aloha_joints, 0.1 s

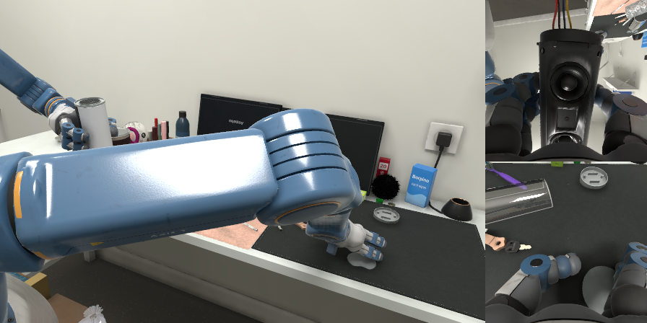R joints 53 61 33 79 23 -10 12, 652 -465 30, 79 -9 -61, -12 -99 0, 52, tips 0 5 101, 15 80 112, -15 80 112. L joints 19 40 9 99 48 74 135, 460 74 233, -13 -96 -24, 99 -14 0, 51, tips 0 38 115, 21 -34 117, -9 -36 117. Torso joints 91. Camera -92 -522 473, 86 37 -36, 42 -91 5
[0.338, 0.691, 0.158, 1.728, 0.831, 1.299, 2.364, 0.44, 0.000, 0.038, 0.115, 0.021, -0.034, 0.117, -0.009, -0.036, 0.117, 0.930, 1.061, 0.583, 1.373, 0.395, -0.182, 0.212, 0.45, 0.000, 0.005, 0.101, 0.015, 0.080, 0.112, -0.015, 0.080, 0.112, 0.091]

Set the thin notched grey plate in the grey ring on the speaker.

[0.338, 0.690, 0.157, 1.728, 0.831, 1.299, 2.364, 0.32, 0.000, 0.010, 0.102, 0.020, -0.012, 0.109, -0.010, -0.011, 0.107, 0.928, 1.056, 0.580, 1.373, 0.399, -0.178, 0.214, 0.36, 0.000, -0.012, 0.108, 0.015, 0.052, 0.115, -0.014, 0.045, 0.111, 0.091]
